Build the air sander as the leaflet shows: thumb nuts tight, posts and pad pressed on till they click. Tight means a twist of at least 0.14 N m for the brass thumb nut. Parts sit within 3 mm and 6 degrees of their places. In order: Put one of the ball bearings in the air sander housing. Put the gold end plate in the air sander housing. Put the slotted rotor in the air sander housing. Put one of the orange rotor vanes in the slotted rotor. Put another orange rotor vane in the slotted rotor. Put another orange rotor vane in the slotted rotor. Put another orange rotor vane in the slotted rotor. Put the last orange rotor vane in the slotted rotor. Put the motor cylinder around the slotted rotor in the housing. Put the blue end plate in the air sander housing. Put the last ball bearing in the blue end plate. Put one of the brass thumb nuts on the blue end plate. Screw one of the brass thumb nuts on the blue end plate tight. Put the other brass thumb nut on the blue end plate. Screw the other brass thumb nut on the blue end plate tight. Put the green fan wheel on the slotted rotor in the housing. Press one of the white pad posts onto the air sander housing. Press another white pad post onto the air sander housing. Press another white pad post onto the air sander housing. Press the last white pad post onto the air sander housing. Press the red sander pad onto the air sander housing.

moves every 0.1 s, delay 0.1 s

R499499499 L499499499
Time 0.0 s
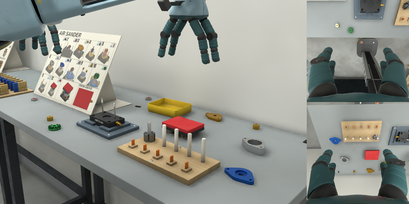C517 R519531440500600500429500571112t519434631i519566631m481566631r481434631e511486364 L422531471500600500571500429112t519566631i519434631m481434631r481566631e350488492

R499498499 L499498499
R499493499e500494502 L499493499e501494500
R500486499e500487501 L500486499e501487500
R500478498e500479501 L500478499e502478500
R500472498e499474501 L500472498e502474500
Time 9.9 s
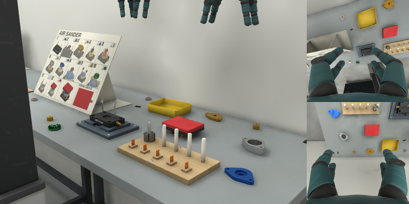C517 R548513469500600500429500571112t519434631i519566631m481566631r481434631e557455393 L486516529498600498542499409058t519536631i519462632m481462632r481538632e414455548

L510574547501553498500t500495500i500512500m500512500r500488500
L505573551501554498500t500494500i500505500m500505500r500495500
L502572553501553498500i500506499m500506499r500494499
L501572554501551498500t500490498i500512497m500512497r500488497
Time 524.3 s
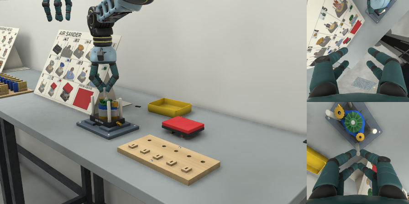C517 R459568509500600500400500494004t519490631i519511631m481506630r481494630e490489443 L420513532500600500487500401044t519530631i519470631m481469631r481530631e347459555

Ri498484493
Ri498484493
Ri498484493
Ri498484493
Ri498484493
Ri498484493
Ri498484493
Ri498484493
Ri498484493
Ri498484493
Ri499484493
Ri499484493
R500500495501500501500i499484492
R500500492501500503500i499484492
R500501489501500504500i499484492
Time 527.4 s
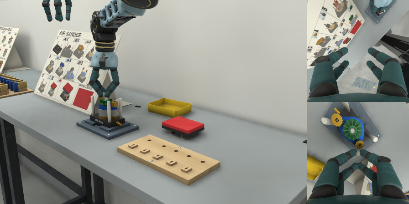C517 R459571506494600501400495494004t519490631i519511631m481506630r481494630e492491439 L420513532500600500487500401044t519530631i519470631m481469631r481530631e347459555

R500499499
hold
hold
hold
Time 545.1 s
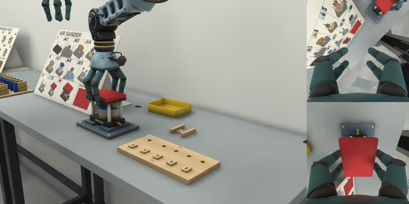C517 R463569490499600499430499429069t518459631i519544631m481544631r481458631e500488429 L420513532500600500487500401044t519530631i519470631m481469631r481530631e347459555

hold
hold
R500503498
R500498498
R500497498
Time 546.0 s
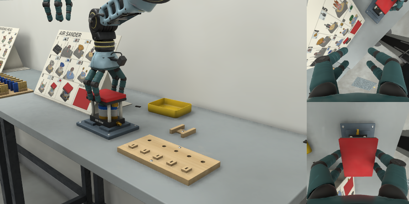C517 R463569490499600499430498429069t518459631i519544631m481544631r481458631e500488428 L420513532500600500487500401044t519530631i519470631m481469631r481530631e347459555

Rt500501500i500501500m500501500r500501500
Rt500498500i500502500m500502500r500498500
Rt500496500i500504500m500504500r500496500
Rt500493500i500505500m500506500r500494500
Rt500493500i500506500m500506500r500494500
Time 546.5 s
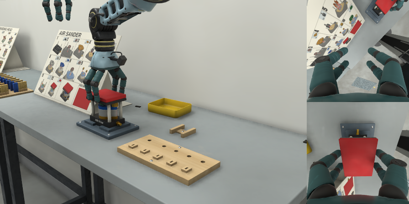C517 R463569490499600499430498429078t518454631i519548631m481548631r481454631e500488428 L420513532500600500487500401044t519530631i519470631m481469631r481530631e347459555

Rt500496501i500501500m500501500r500496500
Rt500499501r500499500
Rt500501500
hold
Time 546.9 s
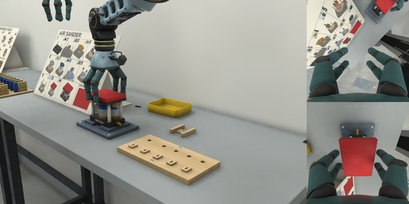C517 R463569490499600498430498429083t518451631i519550631m481549631r481451631e500488428 L420513532500600500487500401044t519530631i519470631m481469631r481530631e347459555

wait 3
R500492499
R500484499
R500470499
R499458498
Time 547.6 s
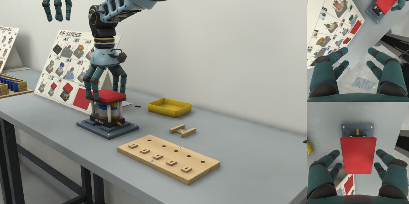C517 R463564490499600499430498429083t518451631i519549631m481549631r481451631e501486428 L420513532500600500487500401044t519530631i519470631m481469631r481530631e347459555

R498446497e510474498
R496441496
R494443494
R490451492
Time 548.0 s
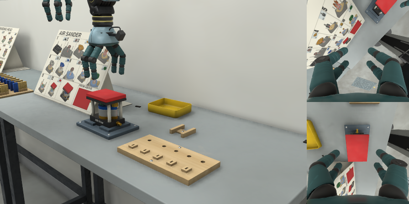C517 R462547489499600499430499429082t518451631i519549631m481549631r481451631e504478427 L420513532500600500487500401044t519530631i519470631m481469631r481530631e347459555

R485464487
R479475483
R474483479
R471486478
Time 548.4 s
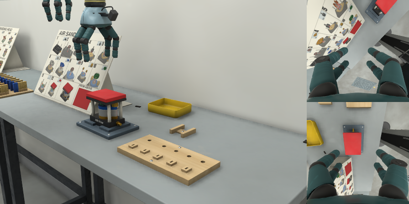C517 R456537485499600499430499429082t518451631i519549631m481549631r481451631e505474426 L420513532500600500487500401044t519530631i519470631m481469631r481530631e347459555

R475489480
R481493485
R489496490
hold
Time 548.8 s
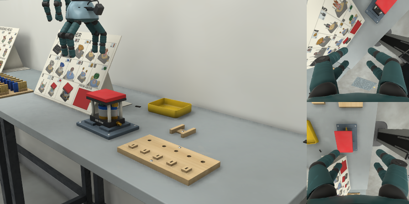C517 R449534480499600499430498429082t518451631i519549631m481549631r481451631e505474427 L420513532500600500487500401044t519530631i519470631m481469631r481530631e347459555

R498499497
hold
hold
hold
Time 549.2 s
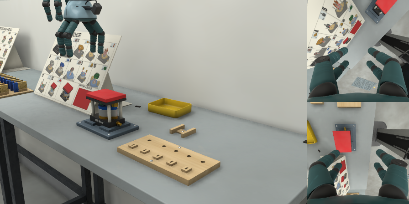C517 R449534479499600498430498429082t518451631i519549631m481549631r481451631e505474427 L420513532500600500487500401044t519530631i519470631m481469631r481530631e347459555

hold
hold
hold
hold
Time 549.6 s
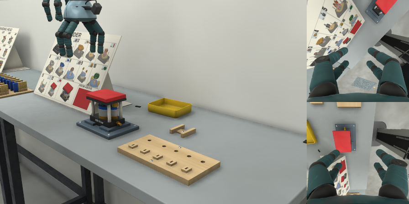C517 R449534479499600498430498429082t518451631i519549631m481549631r481451631e505474427 L420513532500600500487500401044t519530631i519470631m481469631r481530631e347459555

done
